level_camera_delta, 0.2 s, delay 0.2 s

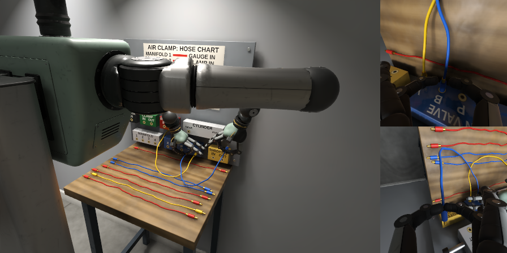R 163 431 795, -27 94 22, -86 -34 38, 0, tips 0 -10 129, 23 79 145, 0 8 131, -23 79 145. L -4 552 982, 37 93 3, -86 33 39, 17, tips 0 18 129, 23 -100 131, 0 -17 130, -23 -100 131. Base. Camera 604, 1 37 93, 100 -3 0

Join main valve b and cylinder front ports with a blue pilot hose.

R500500500500500500501t500521484i500500500m500468470 L489476485500500500499t500499500i500498498m500500500r500497497 B500500500
